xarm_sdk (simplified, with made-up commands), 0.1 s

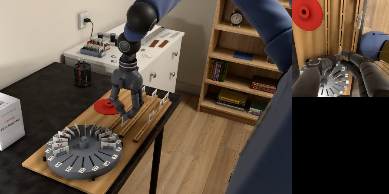R 595 15 111, 1 0 -100, -98 -17 -1, 0, tips 0 -10 176, 15 10 178, -15 10 178. Camera 64 755 700, 45 -74 -50, -83 -55 7
arm.set_servo_cartesian([595.0, 15.3, 111.4, -179.4, -0.1, -80.0])
arm.set_gripper_position(0)
arm.move_thumb(0.0, -10.1, 176.0)
arm.move_index(15.2, 9.9, 177.7)
arm.move_middle(-15.2, 9.6, 177.8)

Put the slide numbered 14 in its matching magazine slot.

arm.set_servo_cartesian([596.7, 29.0, 137.4, -179.7, -0.1, -80.2])
arm.set_gripper_position(3)
arm.move_thumb(0.0, -0.3, 171.4)
arm.move_index(15.2, 0.9, 173.7)
arm.move_middle(-15.2, 0.7, 173.8)
